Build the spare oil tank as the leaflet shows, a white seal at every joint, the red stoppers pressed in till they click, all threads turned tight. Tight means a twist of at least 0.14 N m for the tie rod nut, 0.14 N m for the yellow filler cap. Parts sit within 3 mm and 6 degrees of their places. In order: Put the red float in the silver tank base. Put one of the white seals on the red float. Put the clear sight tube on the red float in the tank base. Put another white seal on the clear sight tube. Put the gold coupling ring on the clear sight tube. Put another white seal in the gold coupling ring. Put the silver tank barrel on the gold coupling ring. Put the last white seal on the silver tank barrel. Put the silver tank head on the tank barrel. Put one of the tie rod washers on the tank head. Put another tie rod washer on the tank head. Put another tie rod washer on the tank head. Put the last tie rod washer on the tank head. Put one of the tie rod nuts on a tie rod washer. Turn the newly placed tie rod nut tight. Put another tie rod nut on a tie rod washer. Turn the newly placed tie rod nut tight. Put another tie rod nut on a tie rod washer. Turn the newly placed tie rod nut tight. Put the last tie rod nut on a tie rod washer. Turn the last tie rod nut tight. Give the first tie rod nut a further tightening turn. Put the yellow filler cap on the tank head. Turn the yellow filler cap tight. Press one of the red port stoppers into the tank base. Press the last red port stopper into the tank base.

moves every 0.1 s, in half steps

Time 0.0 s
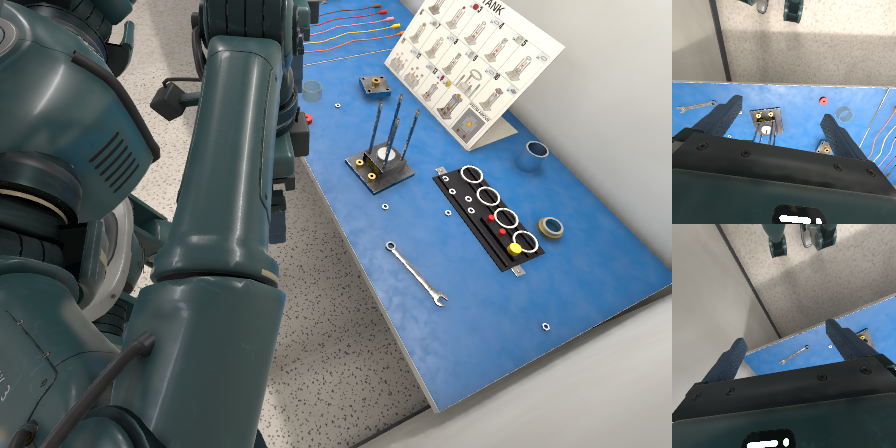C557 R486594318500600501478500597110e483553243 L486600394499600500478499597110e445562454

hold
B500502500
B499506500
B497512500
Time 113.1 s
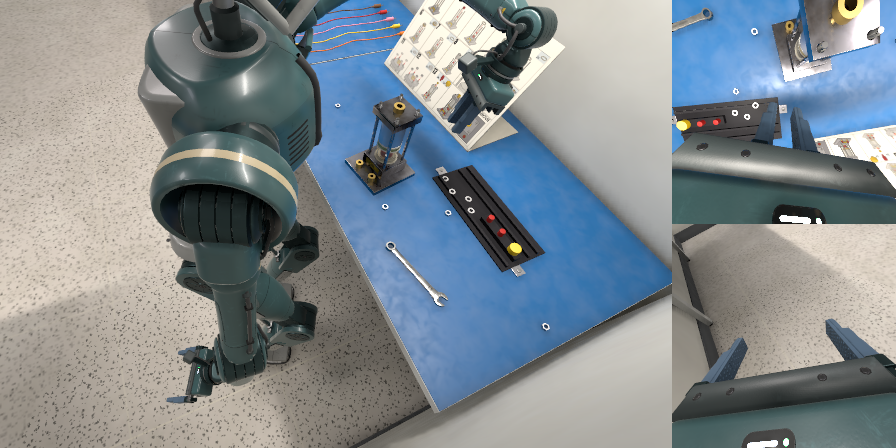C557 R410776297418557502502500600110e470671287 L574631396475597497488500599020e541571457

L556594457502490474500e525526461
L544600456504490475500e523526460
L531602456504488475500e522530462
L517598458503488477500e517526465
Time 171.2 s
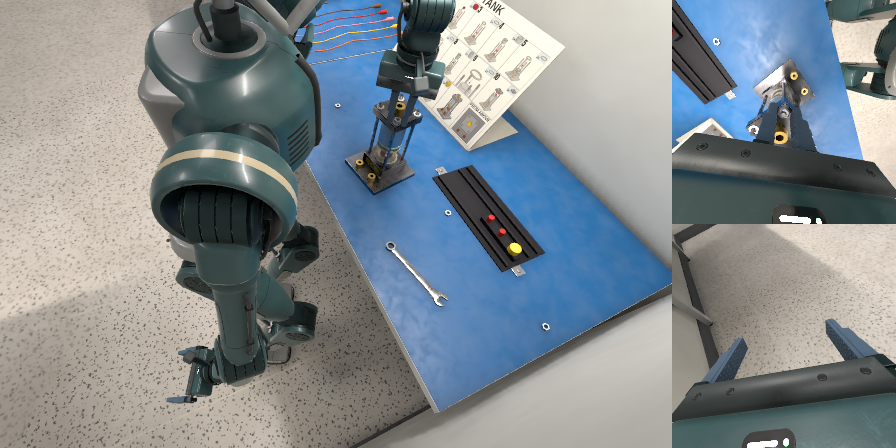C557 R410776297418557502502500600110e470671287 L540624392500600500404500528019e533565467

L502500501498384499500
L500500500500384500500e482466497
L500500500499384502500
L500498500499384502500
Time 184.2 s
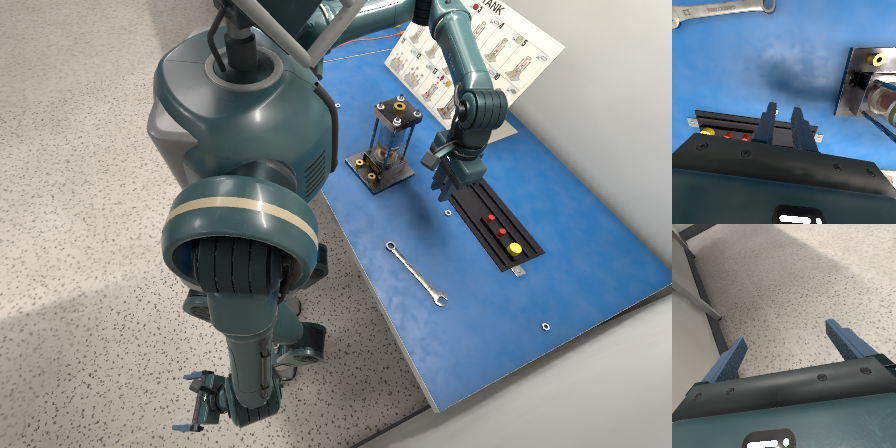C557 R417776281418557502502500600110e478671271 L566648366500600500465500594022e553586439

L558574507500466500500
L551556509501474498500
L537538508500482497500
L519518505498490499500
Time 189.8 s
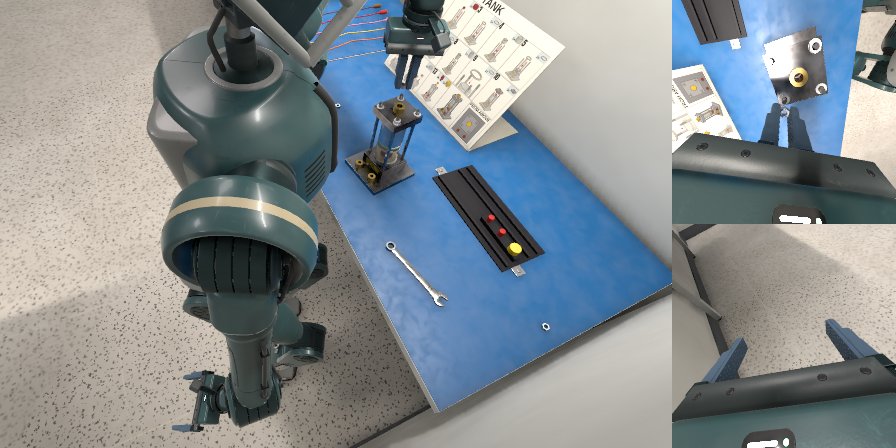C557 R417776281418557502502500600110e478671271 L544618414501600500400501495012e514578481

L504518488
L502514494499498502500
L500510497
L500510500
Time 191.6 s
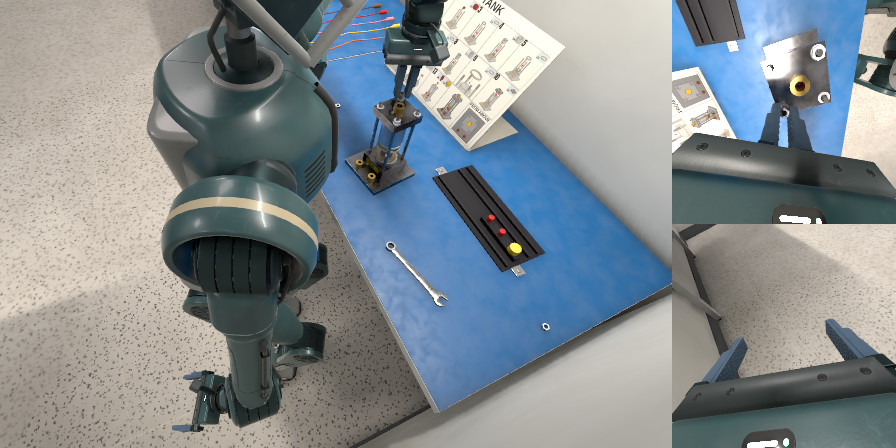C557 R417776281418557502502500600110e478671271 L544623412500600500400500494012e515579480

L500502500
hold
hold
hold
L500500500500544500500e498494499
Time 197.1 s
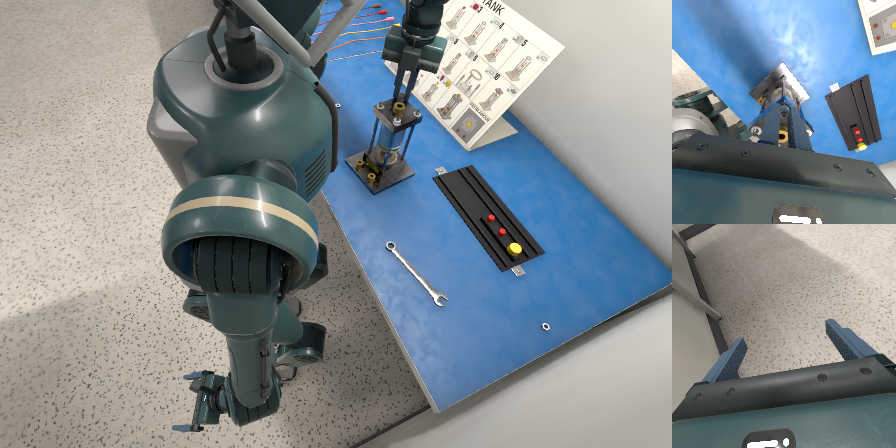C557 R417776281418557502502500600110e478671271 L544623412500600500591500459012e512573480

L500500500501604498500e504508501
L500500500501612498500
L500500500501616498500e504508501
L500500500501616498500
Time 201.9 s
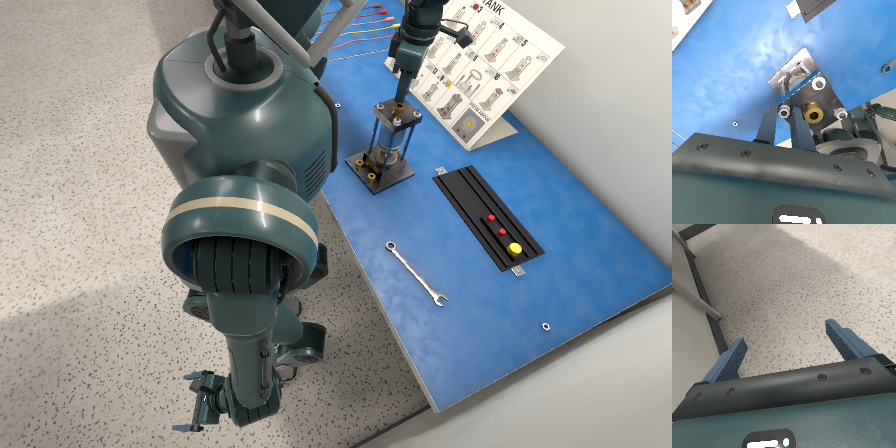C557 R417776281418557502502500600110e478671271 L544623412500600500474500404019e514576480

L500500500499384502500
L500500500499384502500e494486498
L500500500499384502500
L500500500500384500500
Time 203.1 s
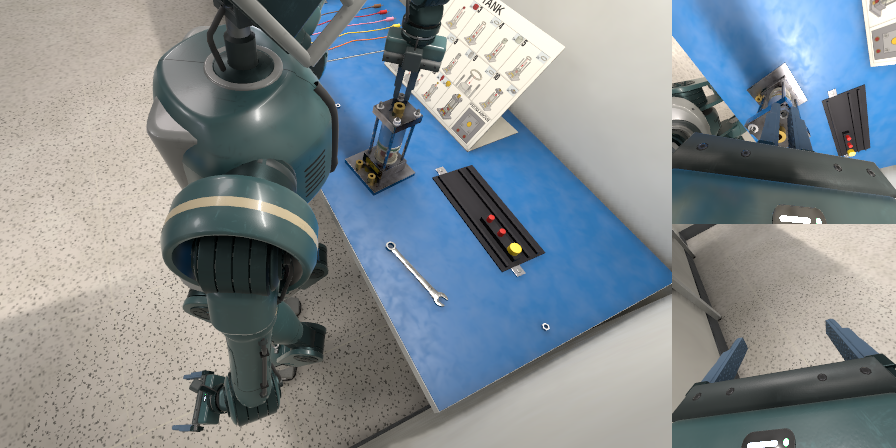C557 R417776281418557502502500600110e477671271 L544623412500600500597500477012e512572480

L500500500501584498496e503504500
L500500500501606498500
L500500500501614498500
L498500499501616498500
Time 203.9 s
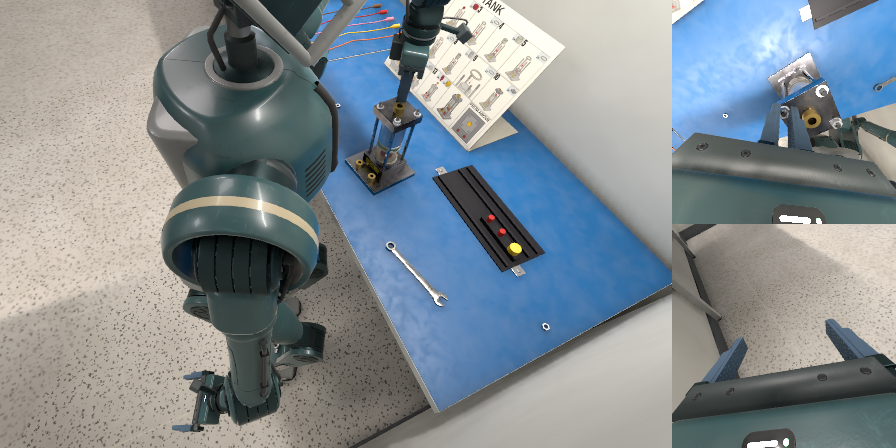C557 R417776281418557502502500600110e477671272 L544623412500600500472500404012e514576480

L499500502500616500500
L499500502501616498500
L499500502501616498500
L499500502501616498500e502506501
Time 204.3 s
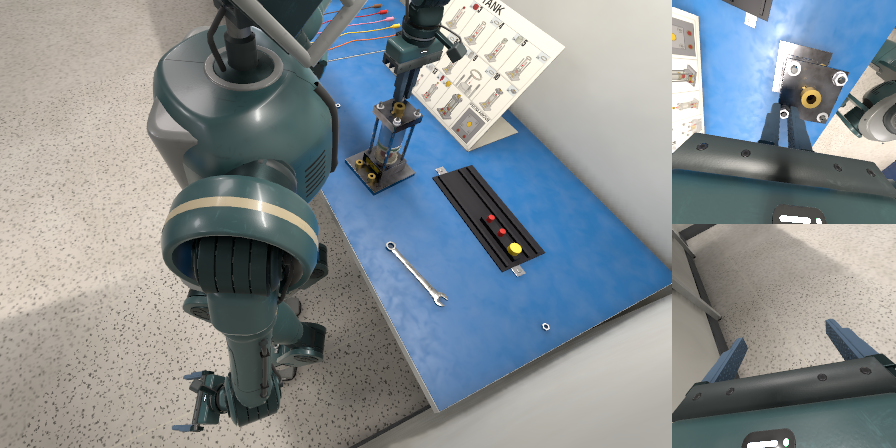C557 R417776281418557502502500600110e477671271 L544623412500600500415500447012e515578480

L499500502501616498500
L499500502501616498500
L499500502501616498500
L500500503501616498500e503506500
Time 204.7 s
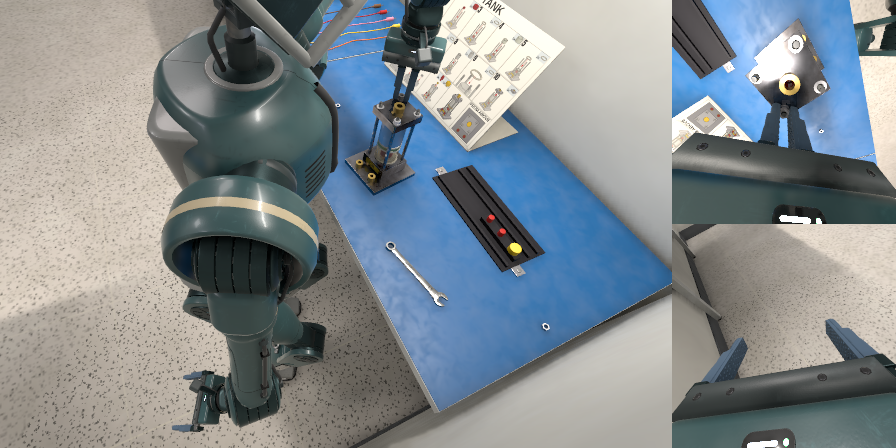C557 R417776281418557502502500600110e478671271 L544623412500600500407500537012e516580480

L500500503501616498500
L502500501501616498500
L502500501501616498500e503504500
L502500501501614498500
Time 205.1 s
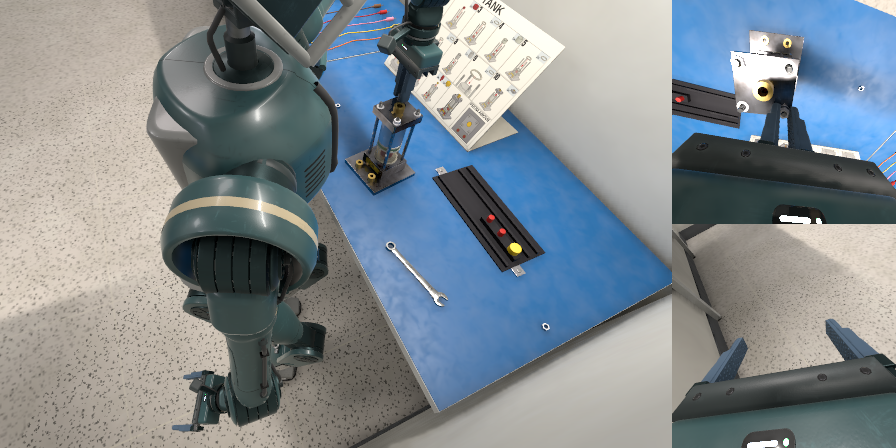C557 R417776281418557502502500600110e477671271 L544624412500600500465500594012e516582480

L502500501501616498500
L502500501501616498500
L503500500501616498500e504506501
L501500498501608498500
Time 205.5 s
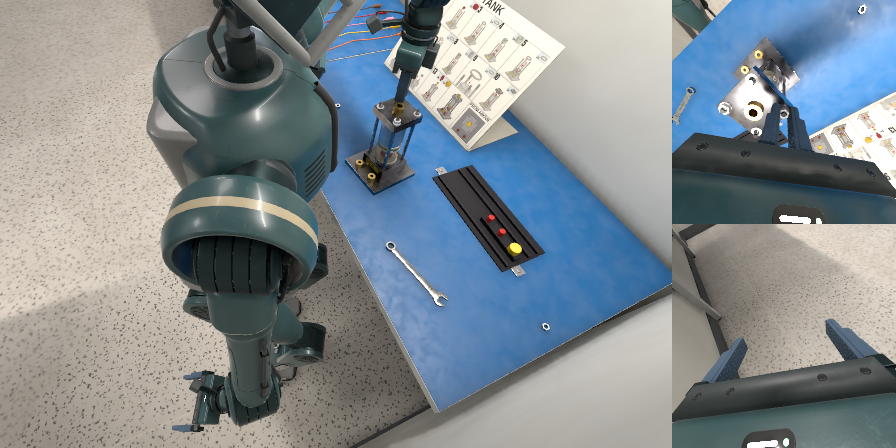C557 R418776281418557502502500600110e478671271 L544624412500600500545500589012e517584480

L501500498498570499500
hold
L501500498500504500500
hold
hold
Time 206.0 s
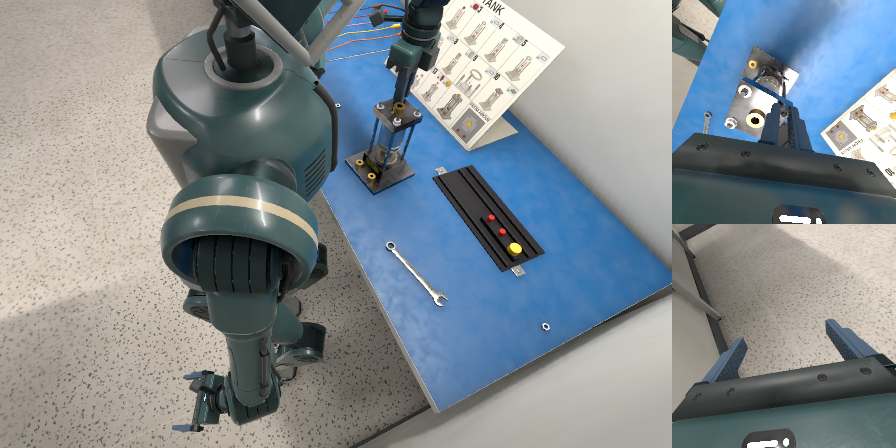C557 R417776281418557502502500600110e477671272 L544624412500600500563500578012e518584480

hold
hold
L501500498500498500510
L501500498500488500507
L500500500500450500500
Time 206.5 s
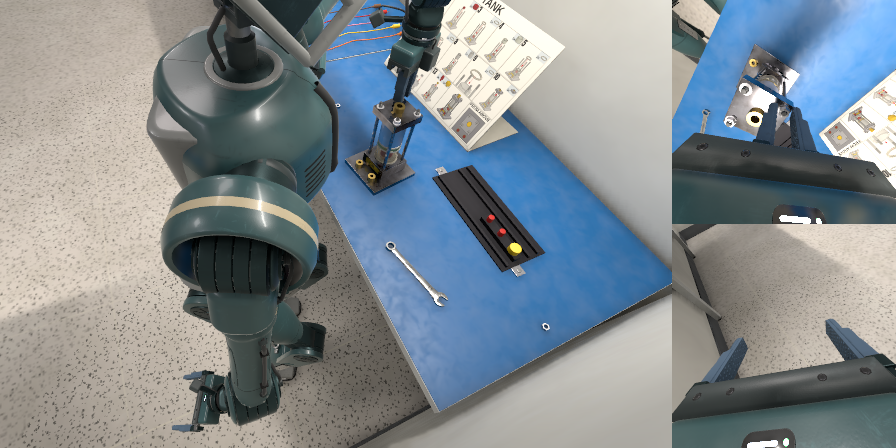C557 R417776281418557502502500600110e477671272 L544624412500600500558500582019e518584480

L500500500500410500500e493490502
L500500500500388500500
L500498500499384502500
L500500500499384502500
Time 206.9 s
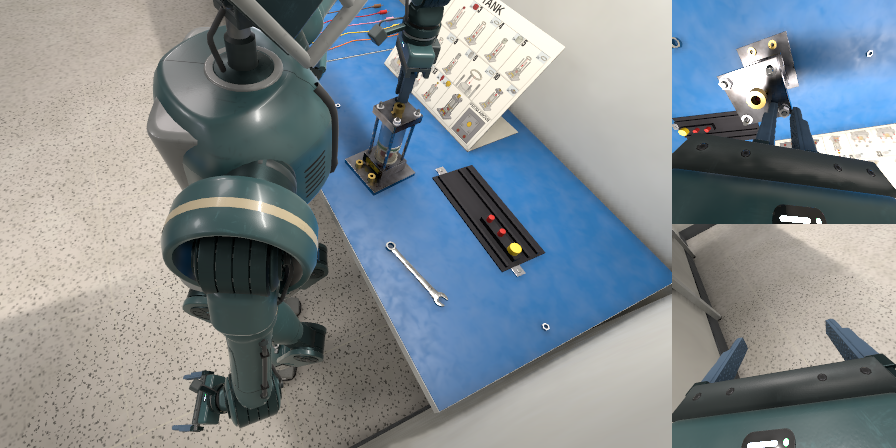C557 R417776281418557502502500600110e478671271 L544623412500600500493500600019e517583480

L500500500500384500500e494488501
L500500500500384500500
L500500500499384502500
L500500500499384502500e494490501
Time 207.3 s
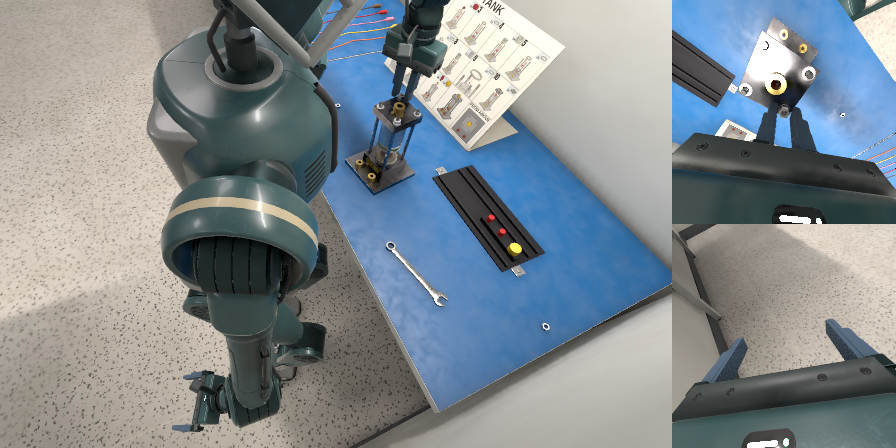C557 R417776281418557502502500600110e478671271 L544624412500600500416500554019e516581480

L500500500500384500500
L500498500500384500500
L500500500500384500500
L500500500499384502500e494490501
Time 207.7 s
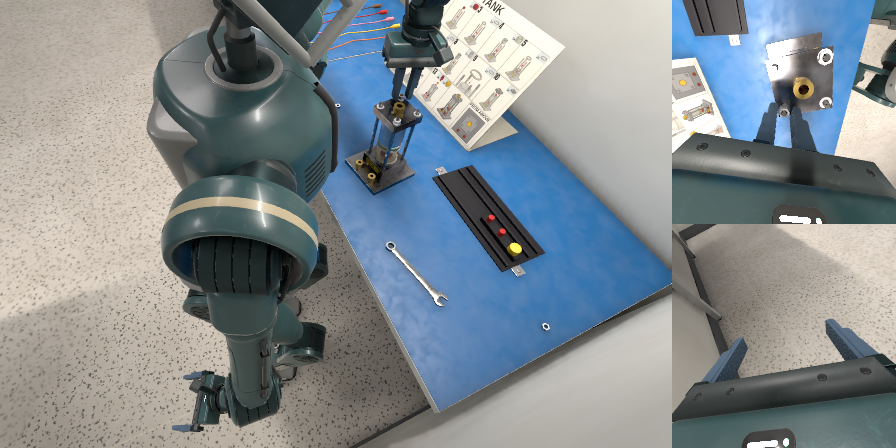C557 R417776281418557502502500600110e478671271 L544623412500600500403500474019e515579480

L500500500499384502500
L500500500500382500500
L500500500500384500500e494486498
L500500500500386500500
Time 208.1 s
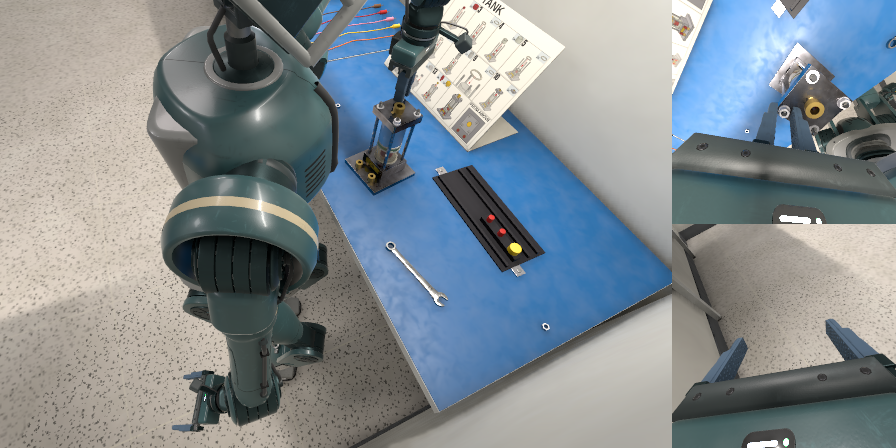C557 R417776281418557502502500600110e477671271 L544624412500600500445500416019e514577480

L500498500499384502500
L500500500499384502500
L500500500499384502500e494488498
L500500500500384500500
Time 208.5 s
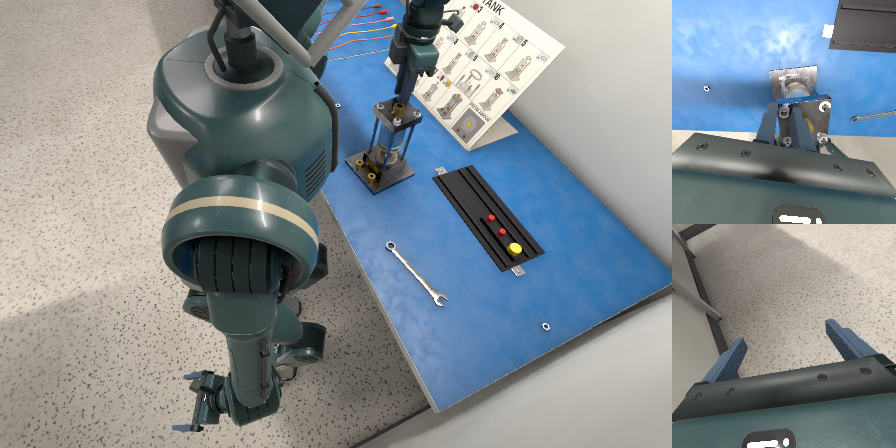C557 R417776281418557502502500600110e477671271 L544623412500600500535500406019e513575480

L500500500500382500500
L500500500499384502500
L500500500499388502500e494486498
L500498500500408500500
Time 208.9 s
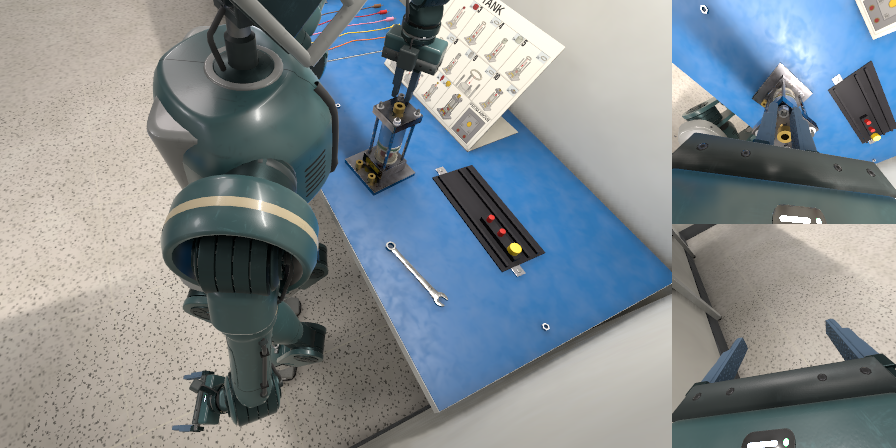C557 R418776281418557502502500600110e477671271 L544623412500600500592500461019e512573480

L500500500502432501490
L500500500500460500500
L500500500500486500500
L500500500500522500500
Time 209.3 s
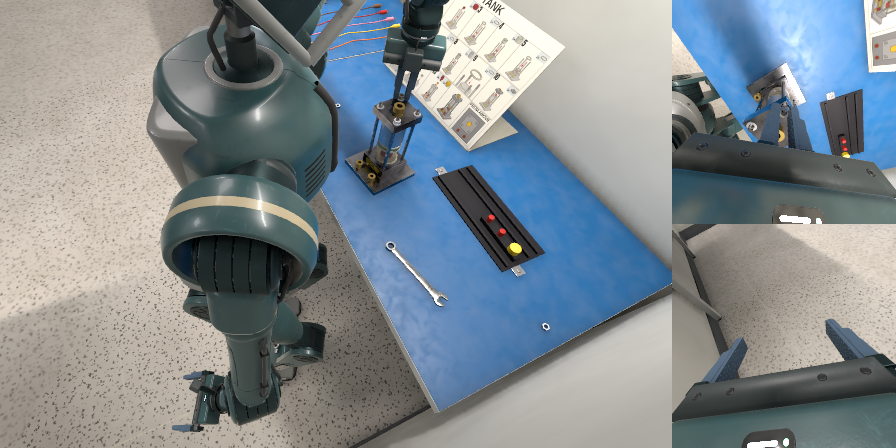C557 R417776281418557502502500600110e477671272 L544623412500600500598500482012e512572479

L500500500500556500496
L500500500500586500500
L500500500500604500500e502506501
L500500500500612500500
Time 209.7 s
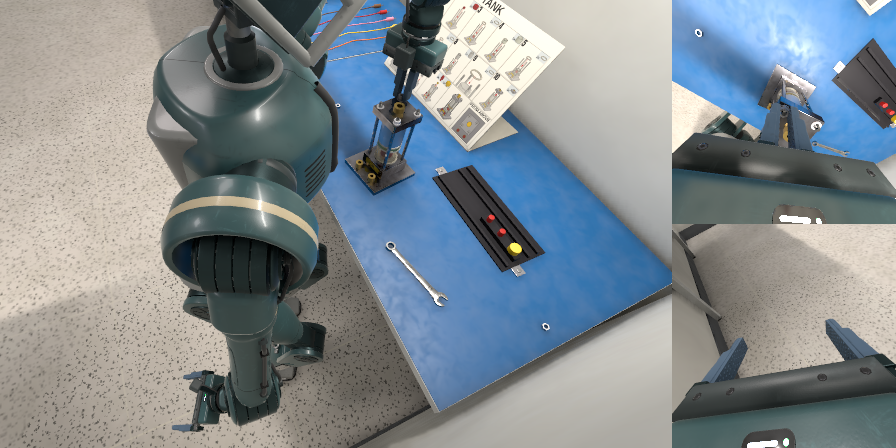C557 R417776281418557502502500600110e477671271 L544623412500600500569500427012e513573480

L500500500501616498500
L500500500501616498500
L500500500501616498500e503508502
L500500500500616500500
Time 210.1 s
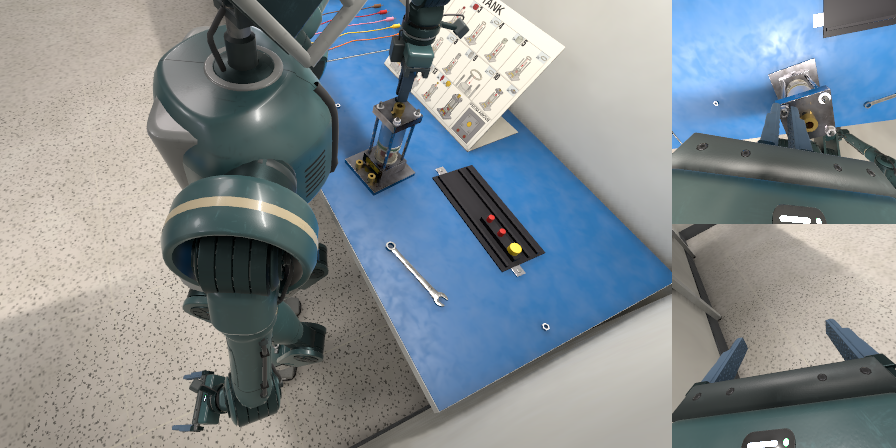C557 R417776281418557502502500600110e478671271 L544623412500600500503500400012e514576480

L500500500500616500500
L500500500500616500500e503508502
L500500500500616497500
L500500500500616497500
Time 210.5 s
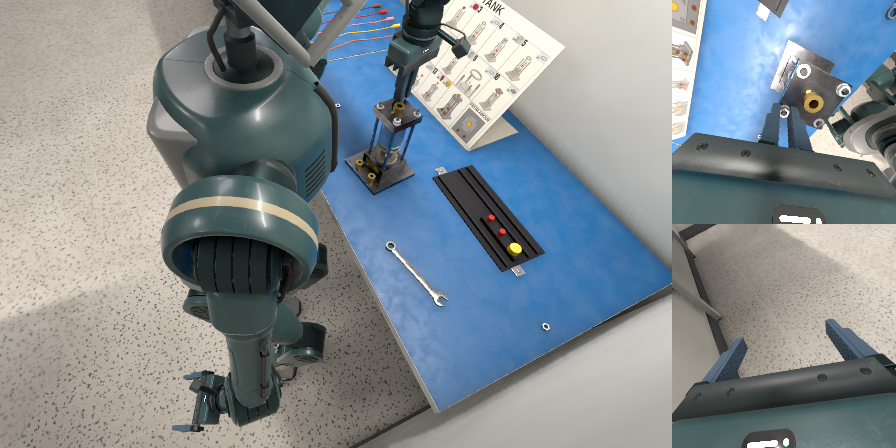C557 R418776281418557502502500600110e478671271 L544623412500600500428500431012e514577480

L500500500500616500500e503508502
L500500500500616500500
L500500500501616498500
L500500500501616498500e503506500
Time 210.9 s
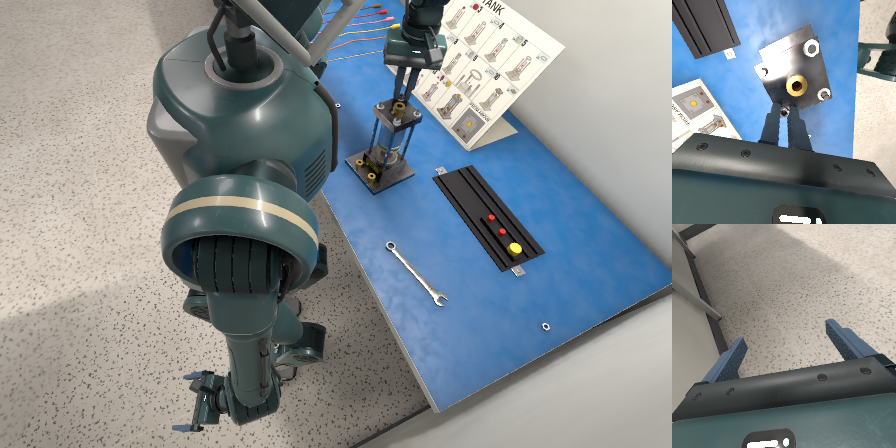C557 R417776281418557502502500600110e477671272 L544623412500600500401500517012e515580480

L500500500501618498500
L500500500501616498500
L500500500500616500500
L500500500500616500500e503508502
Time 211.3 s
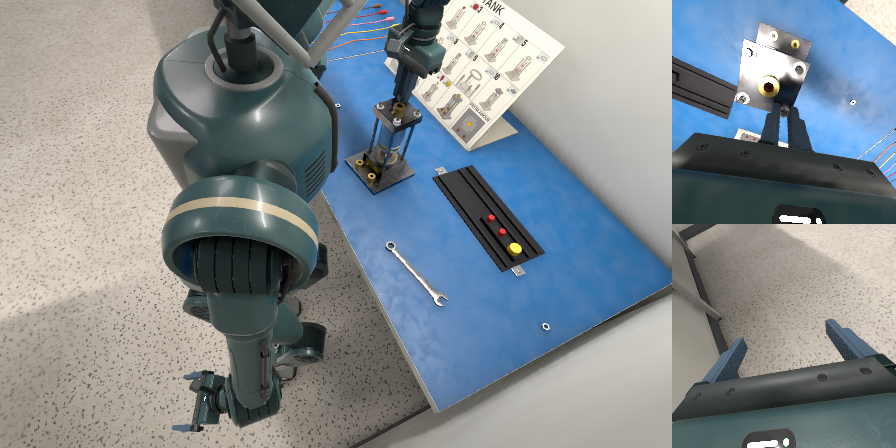C557 R417776281418557502502500600110e478671271 L544623412500600500446500584012e516582480

L500500500501616498500
L500500500501616498500e502504501
L500500500500616500500
L500500500500616500500
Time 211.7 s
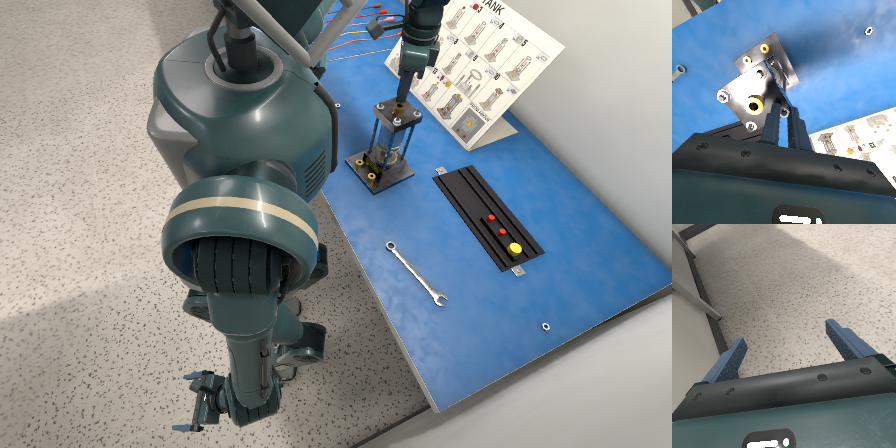C557 R417776281418557502502500600110e478671271 L544623412500600500526500597012e517583480

L500500500500610500500e503504500
L500500500500570500500
L500500500498528499500
hold
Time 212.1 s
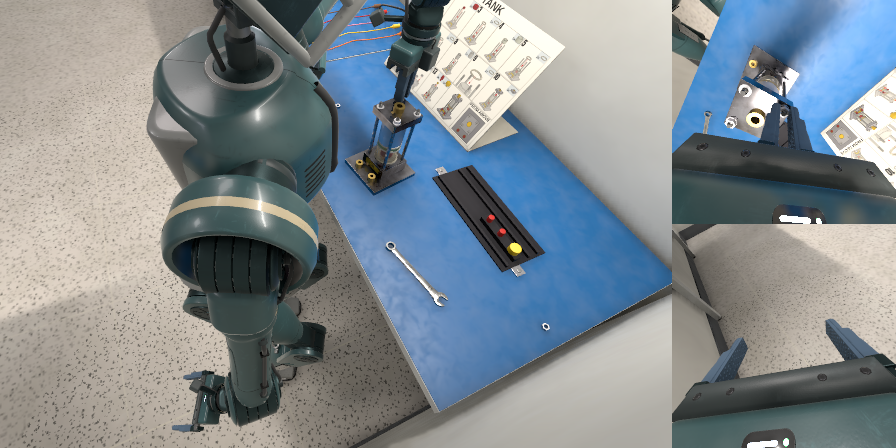C557 R417776281418557502502500600110e477671271 L544623412500600500563500578012e517584480

L500500500500500500500
hold
L500500500500498500510
L500500500500498500507
L500500500500490500500
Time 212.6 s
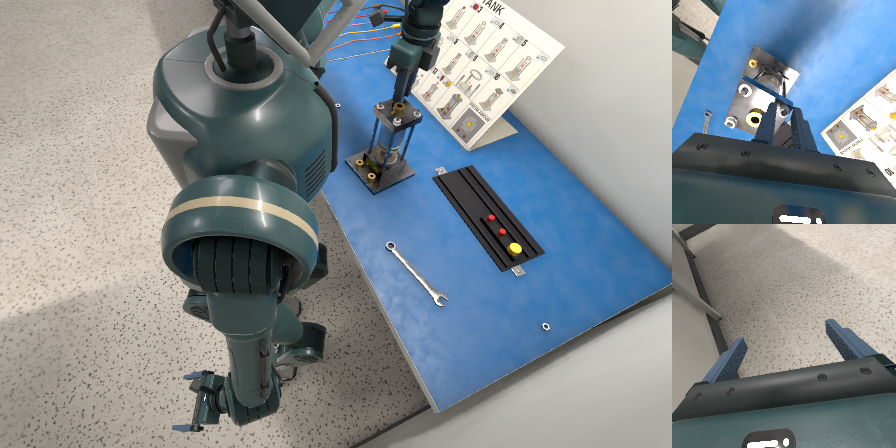C557 R417776281418557502502500600110e477671271 L544623412500600500563500578021e517584480

L500500500500452500500
L500500500500410500500
L500500500500388500500
L500500500499384502500e496490499
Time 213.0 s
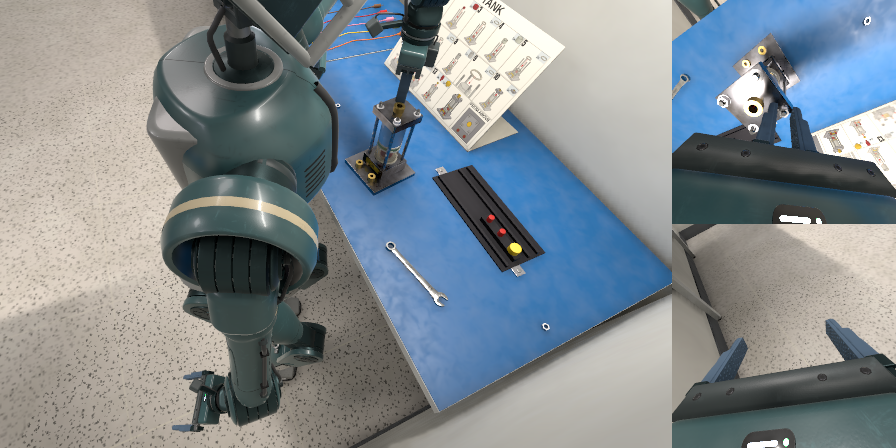C557 R417776281418557502502500600110e477671271 L544623412500600500514500599019e517583480

L500500500499384502500
L500500500499384502500
L500500500499384502500e494486498
L500500500499384502500
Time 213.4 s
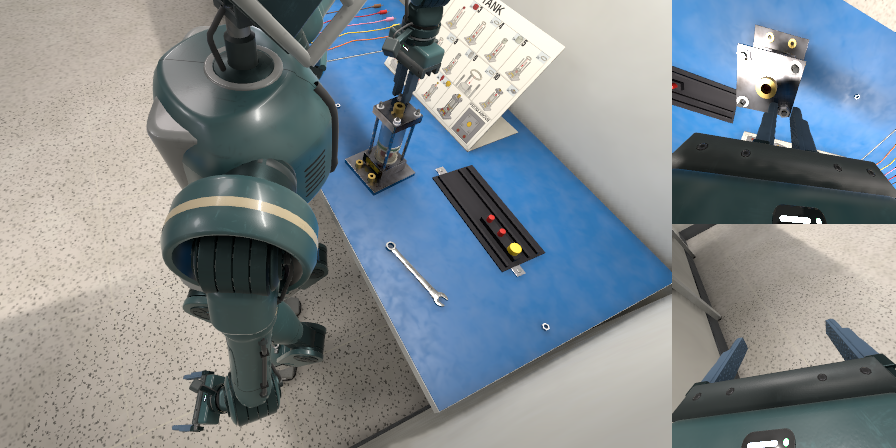C557 R417776281418557502502500600110e477671271 L544624412500600500436500577019e516581480

L500498500500384500500
L500500500502384501500
L500500500499384502500
L500500500499384502500e493488499
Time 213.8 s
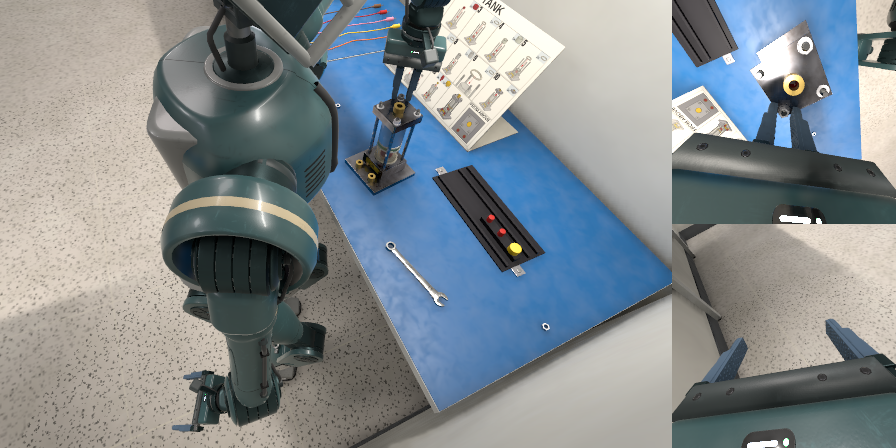C557 R417776281418557502502500600110e477671271 L544623412500600500400500505019e516580480

L500500500500384500500
L500498500500384500500
L500500500500384500500
L500500500499384502500e494490501
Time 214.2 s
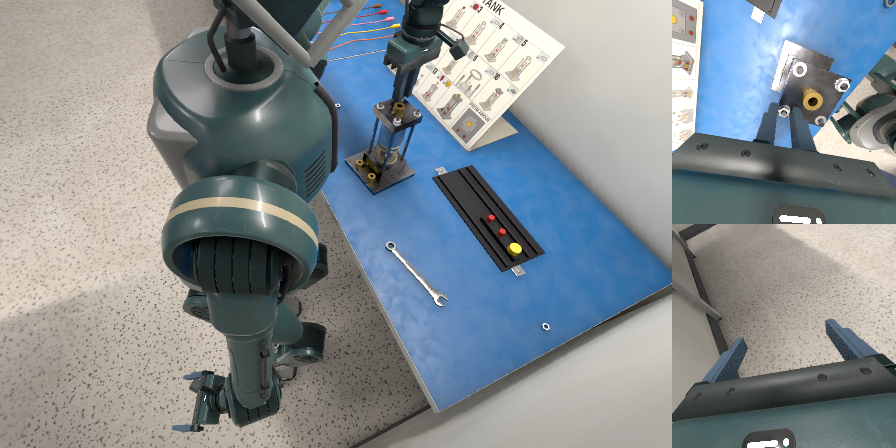C557 R417776281418557502502500600110e478671271 L544623412500600500429500429019e514578480

L500500500499384502500
L500498500500384500500
L500500500500384500500e494486498
L500500500499384502500
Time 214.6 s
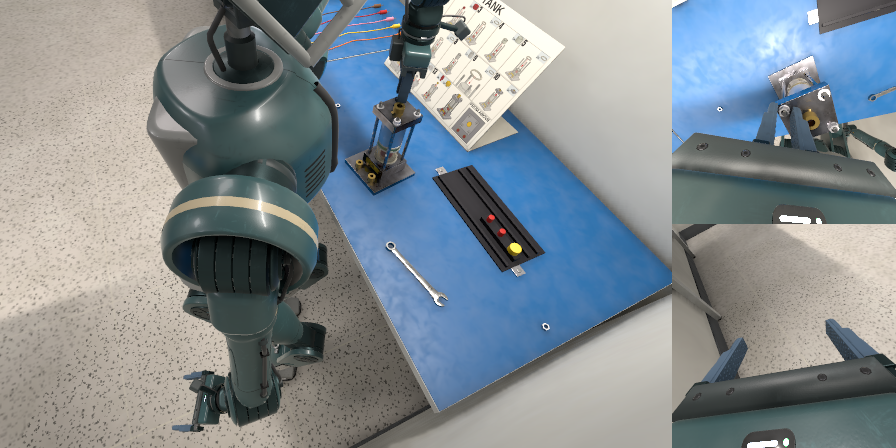C557 R417776281418557502502500600110e478671271 L544623412500600500494500400019e513575480

L500500500499384502500
L502500501500384500500
L500500500500384500500e494486498
L500500500499388502500
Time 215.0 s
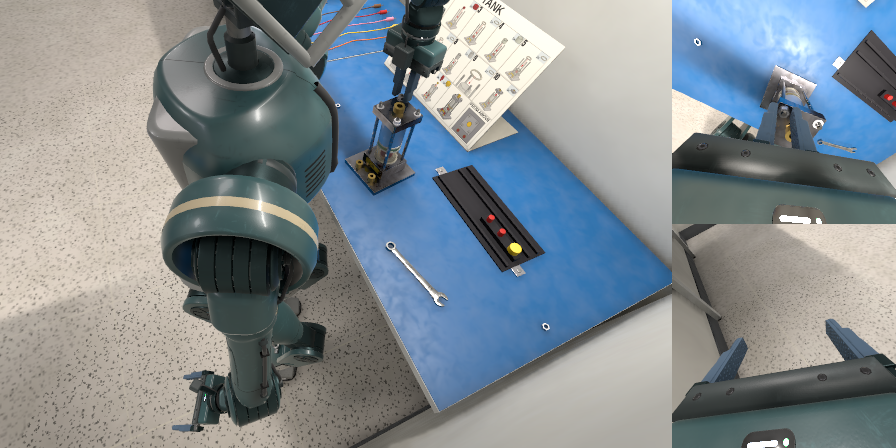C557 R417776281418557502502500600110e478671271 L544623412500600500570500428019e512573480

L500498500499408502500
L500500500500432500490
L500500500500460500500
L500500500500488500500
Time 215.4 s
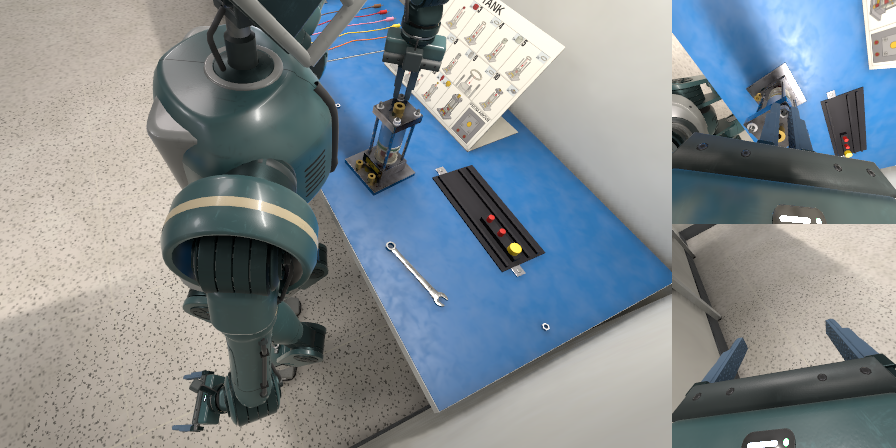C557 R417776281418557502502500600110e477671271 L544623412500600500598500481012e512572480

L500500500500522500500
L500500500500554500496
L500500500500584500500e503504500
L500500500501604498500
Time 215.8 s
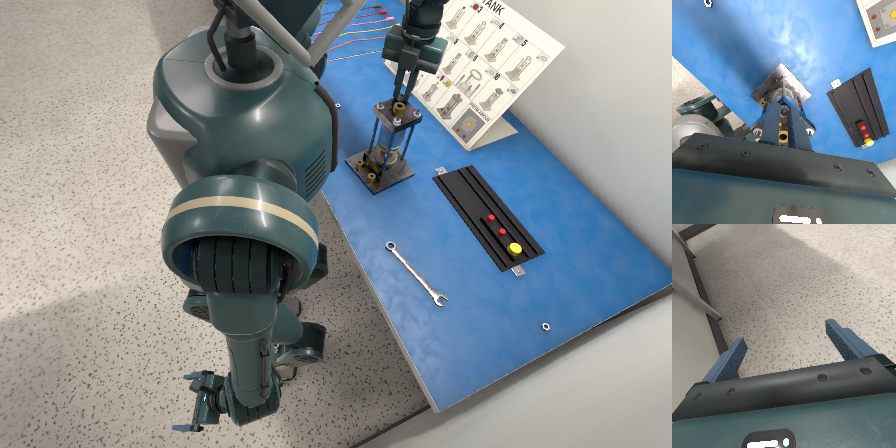C557 R417776281418557502502500600110e477671271 L544623412500600500591500459012e512573480

L500500500501614498500
L500500500501616498500e504508501
L500500500500616500500
L500500500501616498500
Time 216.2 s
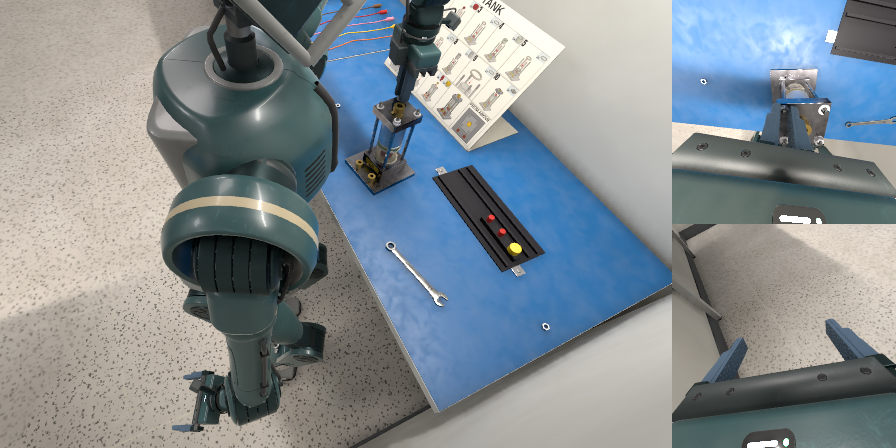C557 R417776281418557502502500600110e477671272 L544623412500600500533500406012e513575480

L500500500501616498500
L500500500501616498500e502506501
L500500500500616500500
L500500500501618498500
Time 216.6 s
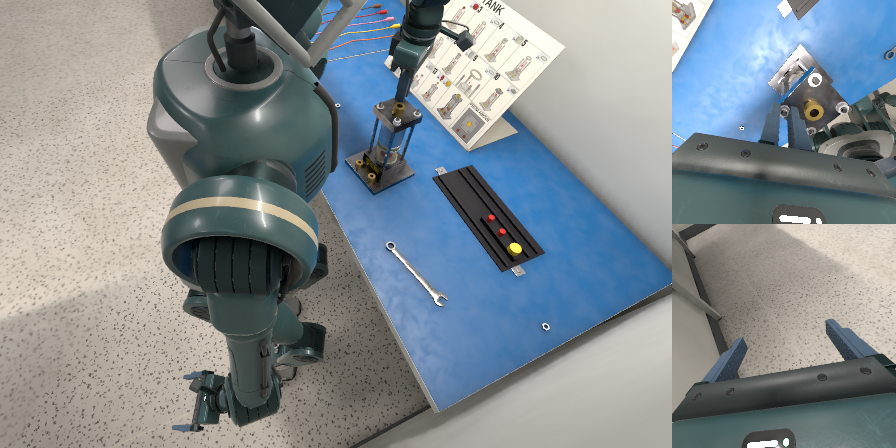C557 R417776281418557502502500600110e478671271 L544623412500600500444500417012e514577480

L499500502501618498500e504508501
L499500502501616498500
L499500502501616498500
L500500500500616500500e504510501
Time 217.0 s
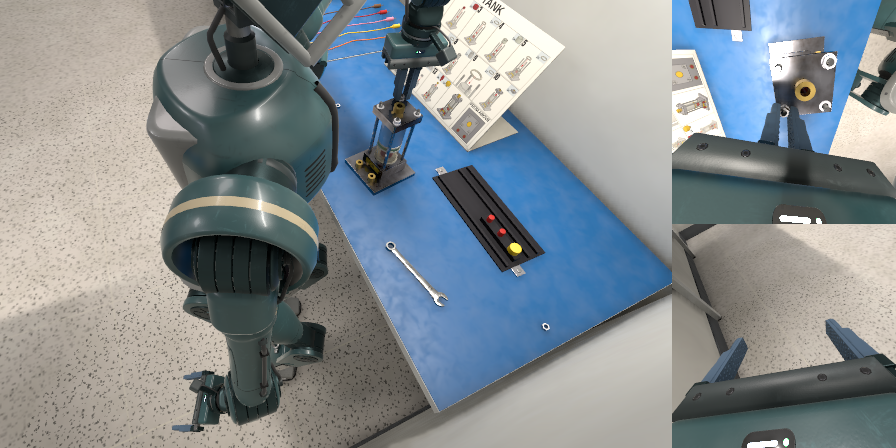C557 R418776281418557502502500600110e477671272 L544623412500600500401500486012e515579480

L500500500501616498500
L500500500501616498500e503504500
L500500500501616498500
L500500500500616500500
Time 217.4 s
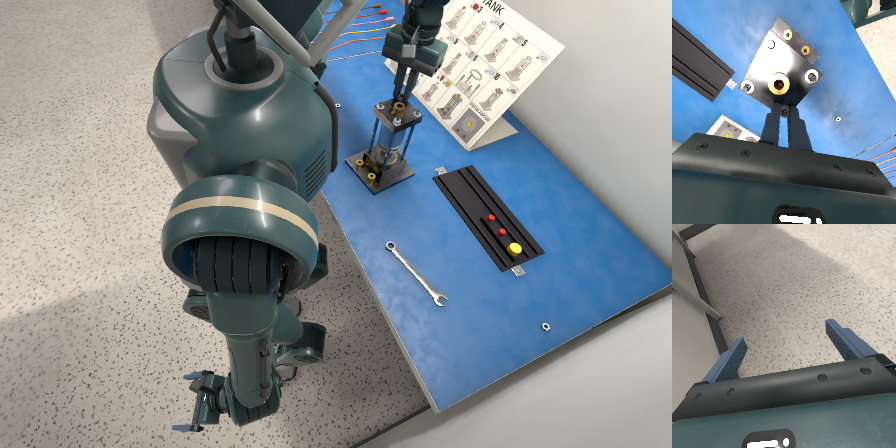C557 R417776281418557502502500600110e478671271 L544623412500600500423500564012e516581480

L500500500500616500500e503510502
L500500500500616500500
L500500500500614497500
L500500500500616497500e500504500
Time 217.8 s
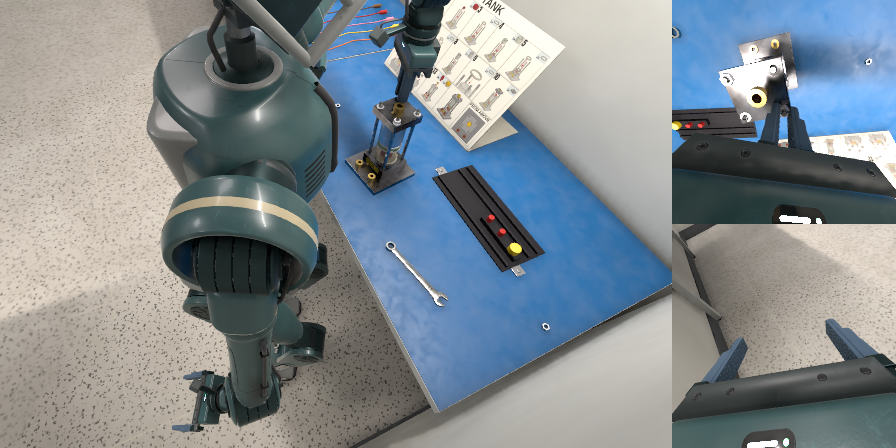C557 R417776281418557502502500600110e478671271 L544623412499600500485500599012e517583480

L500500500500616500500
L500500500500608500500
L501500498500570500500
L501500498500528500500
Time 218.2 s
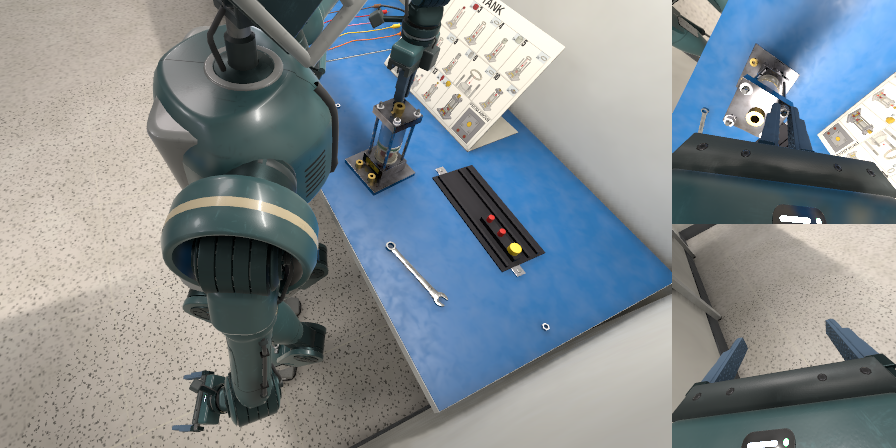C557 R418776281418557502502500600110e478671271 L544623412500600500559500581012e518584480

hold
hold
L500500500500498500510
L500500500500488500507
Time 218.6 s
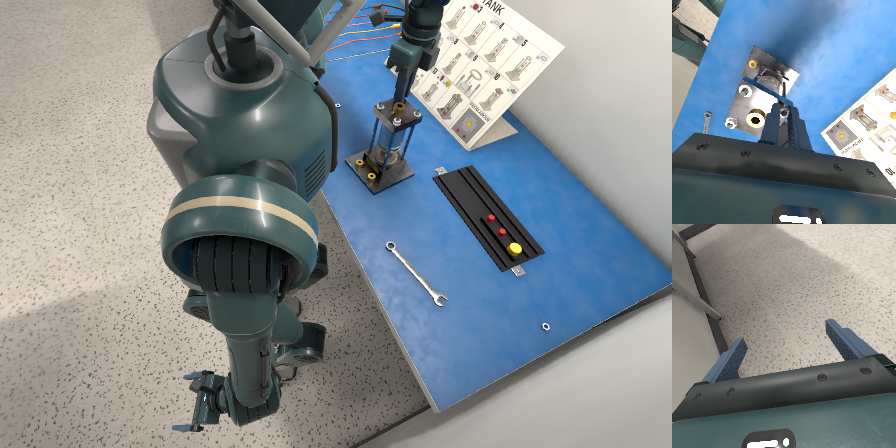C557 R417776281418557502502500600110e477671271 L544623412500600500563500578012e518584480

L500500500500452500500
L500500500500414500500e493488502
L500500500500394500500
L500500500500390500500
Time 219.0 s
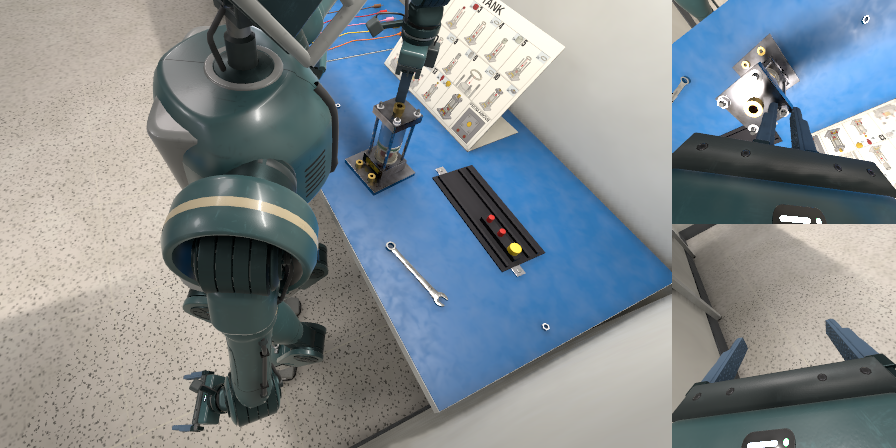C557 R418776281418557502502500600110e477671271 L544623412500600500526500597019e517583480

L500500500499390502500
L500500500499390502500e494490501
L500500500499390502500
L500500500500388500500
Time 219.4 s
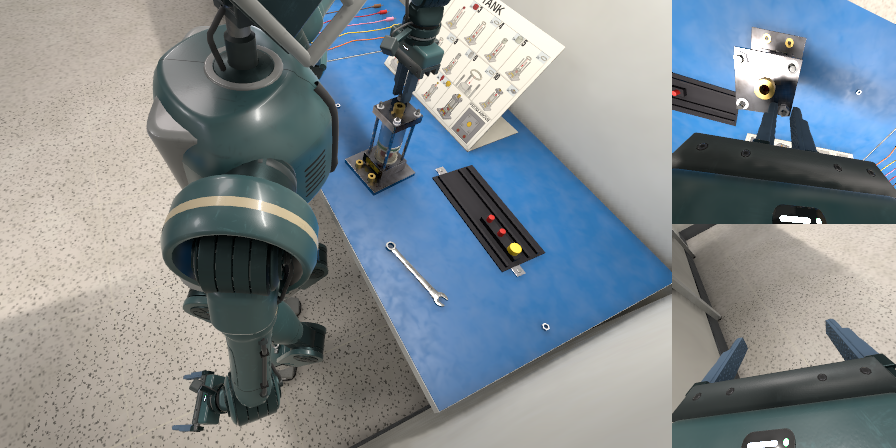C557 R417776281418557502502500600110e477671271 L544623412500600500442500581019e516581480

L500500500500390500500
L500500500500390500500e494490501
L500500500499390502500
L500500500500390500500
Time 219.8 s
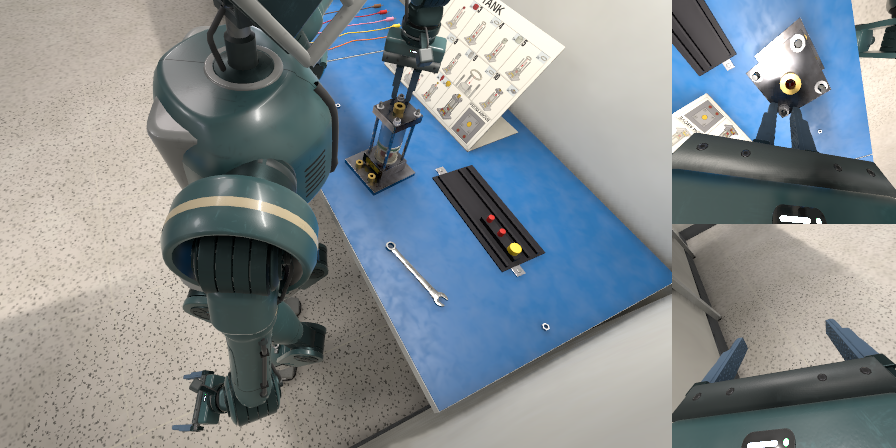C557 R417776281418557502502500600110e477671271 L544624412500600500403500525019e515580480

L500500500500390500500e496490499
L500500500500390500500
L500498500499390502500
L500500500499390502500e496490499
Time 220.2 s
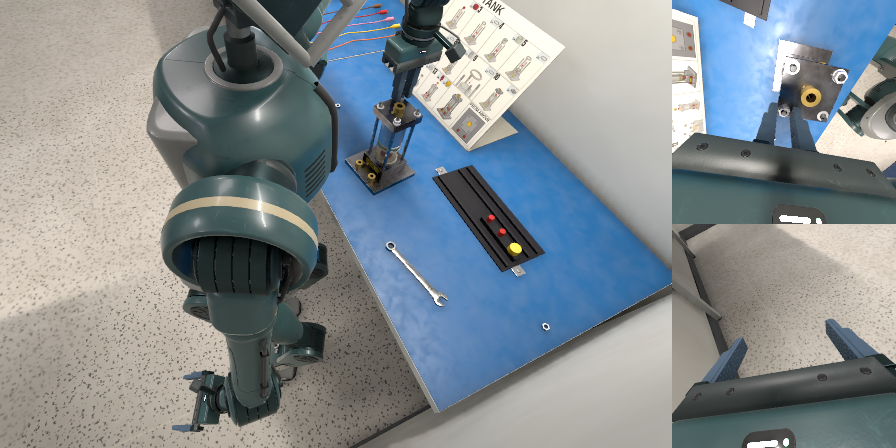C557 R417776281418557502502500600110e477671271 L544623412500600500414500449019e515578480

L500500500500390500500
L500500500500390500500
L500500500499390502500e494490498
L500500500499394502500
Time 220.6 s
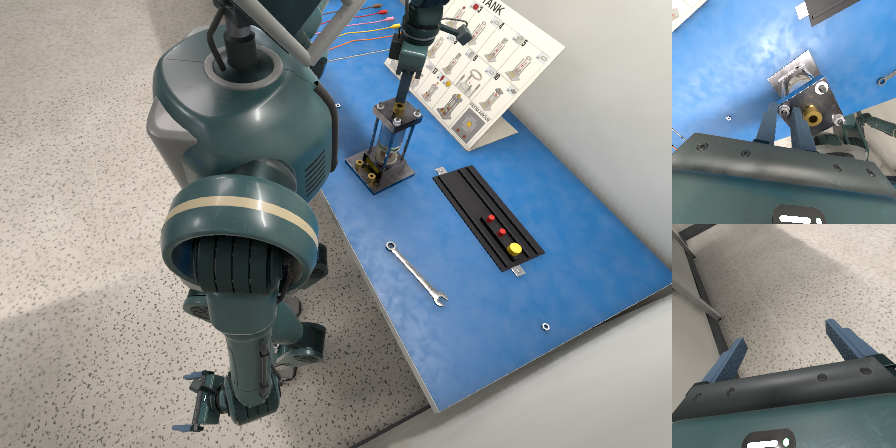C557 R417776281418557502502500600110e477671271 L544624412500600500486500401019e514576480

L500498500500412500500
L500500500500436500488
L500500500500462500500
L500500500500492500500
